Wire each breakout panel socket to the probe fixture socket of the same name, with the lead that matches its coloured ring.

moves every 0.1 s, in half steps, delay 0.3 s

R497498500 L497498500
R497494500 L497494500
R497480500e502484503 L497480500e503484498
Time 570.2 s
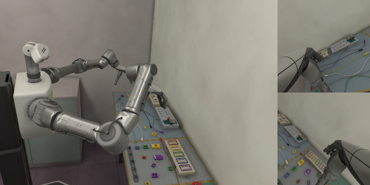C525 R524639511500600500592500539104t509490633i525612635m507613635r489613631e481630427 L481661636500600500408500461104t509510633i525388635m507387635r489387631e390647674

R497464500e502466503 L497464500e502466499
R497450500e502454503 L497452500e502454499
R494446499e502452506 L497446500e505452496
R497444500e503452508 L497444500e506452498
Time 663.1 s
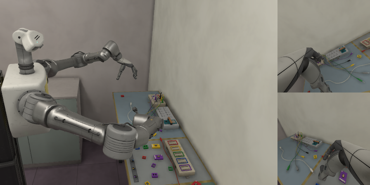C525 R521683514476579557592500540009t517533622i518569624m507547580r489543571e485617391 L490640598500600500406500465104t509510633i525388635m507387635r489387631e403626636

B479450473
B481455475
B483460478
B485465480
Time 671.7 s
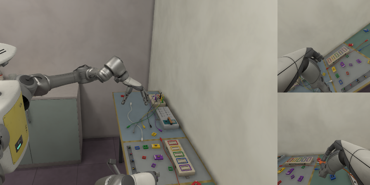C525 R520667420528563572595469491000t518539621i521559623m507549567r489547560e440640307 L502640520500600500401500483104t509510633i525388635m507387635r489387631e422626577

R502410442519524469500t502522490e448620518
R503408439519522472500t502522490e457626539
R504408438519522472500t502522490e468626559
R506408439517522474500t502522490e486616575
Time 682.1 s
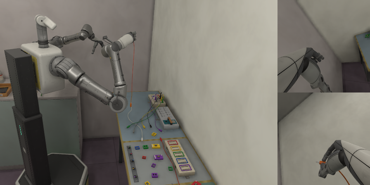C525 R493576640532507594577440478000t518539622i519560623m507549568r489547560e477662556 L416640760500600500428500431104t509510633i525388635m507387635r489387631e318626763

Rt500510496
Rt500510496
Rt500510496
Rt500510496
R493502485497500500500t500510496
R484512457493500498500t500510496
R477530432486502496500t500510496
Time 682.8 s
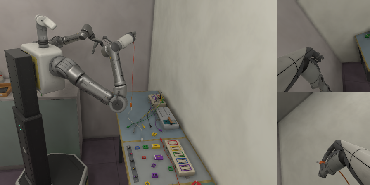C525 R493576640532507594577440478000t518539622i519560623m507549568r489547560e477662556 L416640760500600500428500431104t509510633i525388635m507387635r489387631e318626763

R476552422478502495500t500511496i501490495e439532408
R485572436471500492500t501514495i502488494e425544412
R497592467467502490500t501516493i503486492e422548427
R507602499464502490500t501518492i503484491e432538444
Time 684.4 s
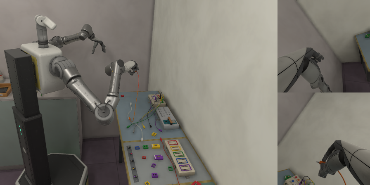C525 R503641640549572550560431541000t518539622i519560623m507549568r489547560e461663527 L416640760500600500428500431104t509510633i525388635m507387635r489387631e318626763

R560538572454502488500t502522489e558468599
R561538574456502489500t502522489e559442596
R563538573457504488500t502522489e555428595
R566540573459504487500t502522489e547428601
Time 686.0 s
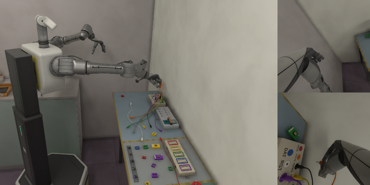C525 R557692694570560462554491584000t518539622i519560623m507549568r489547560e486626615 L416640760500600500428500431104t509510633i525388635m507387635r489387631e318626763

Rt500510496i501492496e494504512
Rt500510496
Rt500510496
Rt500510496m500500501
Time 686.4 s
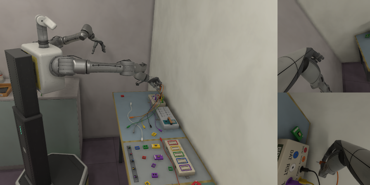C525 R557696695570560462553491584000t518539621i520560624m507549567r489547560e485626617 L415640760500600500428500431104t509510633i525388635m507387635r489387631e318626763

Rt500510496r500500501
Rt500510496
Rt500510496
Rt500510496
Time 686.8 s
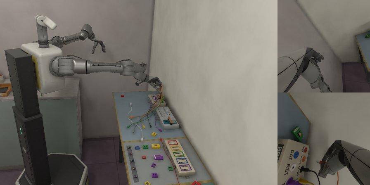C525 R557696695570560462553491584000t518539621i519560624m507549567r489547559e485626617 L415640760500600500428500431104t509510633i525388635m507387635r489387631e318626763

Rt500510496
Rt500510496
Rt500510496
Rt500510496
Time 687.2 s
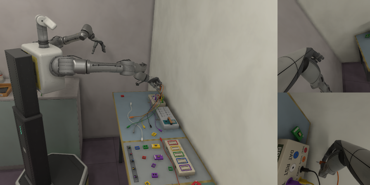C525 R557696695570561462553491584000t518539621i519560624m507549568r489547560e485626617 L416640760500600500428500431104t509510633i525388635m507387635r489387631e318626763

Rt500510496i502491495
Rt500510496
Rt500510497i502491496
Rt500510496
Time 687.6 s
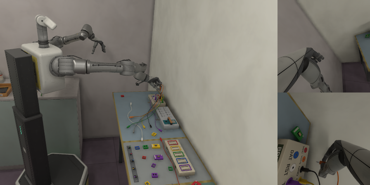C525 R557696695570561462553491584000t518539621i519560624m507549568r489547560e485626617 L416640760500600500428500431104t509510633i525388635m507387635r489387631e318626763

Rt500510496
Rt500510496
Rt500510496
Rt500510496
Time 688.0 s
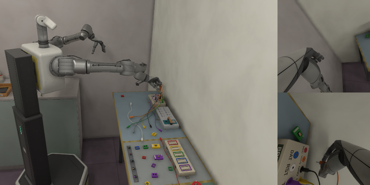C525 R557696695570561462553491584000t518539622i520560624m507549568r489547560e485626617 L416640760500600500428500431104t509510633i525388635m507387635r489387631e318626763

Rt500510496
Rt500510496
Rt500510496
Rt500510496
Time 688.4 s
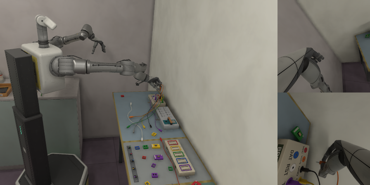C525 R557696695570561462553491584000t518539621i520560624m507549568r489547560e485626617 L416640760500600500428500431104t509510633i525388635m507387635r489387631e318626763

R497508500t500510496
R495526504t500510496e487512528
R495538504t500510496e483512536
R497534502502498499500t500509496e485510532
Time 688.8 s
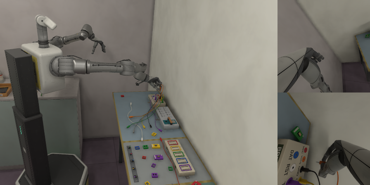C525 R557696695570561462553491584000t518539621i520560624m507549568r489547560e485626617 L416640760500600500428500431104t509510633i525388635m507387635r489387631e318626763

R497528500t500509496e487512526
R498520497t500510496e488508520
R496512495t500510497e491508517
R498502497t500510497
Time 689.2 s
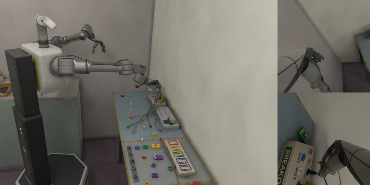C525 R556704696571560463553490584000t518539621i520560624m507549568r489547560e483627623 L416640760500600500428500431104t509510633i525388635m507387635r489387631e318626763

Rt500510496
Rt500510496
Rt500510496
R499500496498496501500t500510496
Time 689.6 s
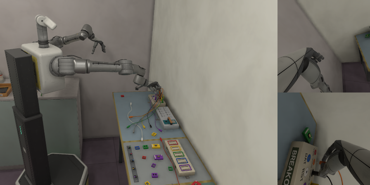C525 R556706696571560463553490584000t518539622i520560624m507549568r489547560e482627624 L415640760500600500428500431104t509510633i525388635m507387635r489387631e318626763

R499502496498488504500t500509496e501494502
R499504496498486504500t500509496
R498502497t500511496i501489494
R498506497t500510497i501491495
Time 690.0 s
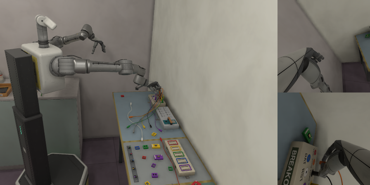C525 R556706696571561464552491585000t518539621i520560624m507549568r489547560e482627624 L415640760500600500428500431104t509510633i525388635m507387635r489387631e318626763

R499506498t500510497
R499508498t500510497
R498506497t500510496
R498504497t500510496
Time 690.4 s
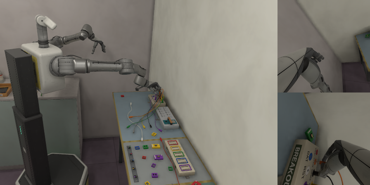C525 R556708696572561467546492588000t518539622i519560623m507549568r489547560e483626623 L415640760500600500428500431104t509510633i525388635m507387635r489387631e318626763

Rt500510496
Rt500510497
Rt500512495i502489494
Rt501515494i503486492
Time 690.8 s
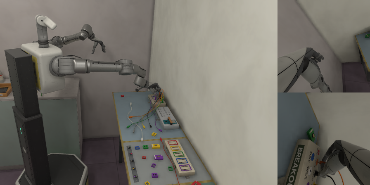C525 R556709696572561467547492588000t518539621i519560623m507549568r489547560e483627623 L415640760500600500428500431104t509510633i525388635m507387635r489387631e318626763

R500502497502500499500t501518493i503483491
R500508497503500498500t501516494i502485492
R502512496503500498500t501517493i501483491
R502514493506500498500t501519492i501481489
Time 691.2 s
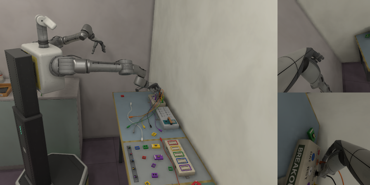C525 R557710696572561468547492588000t518540621i521560623m507549568r489547560e483627624 L415640760500600500428500431104t509510633i525388635m507387635r489387631e318626763

R503518495t502522490i503479487
R502524496t502522490
R503522495t502522490
Rt502522491i504480488
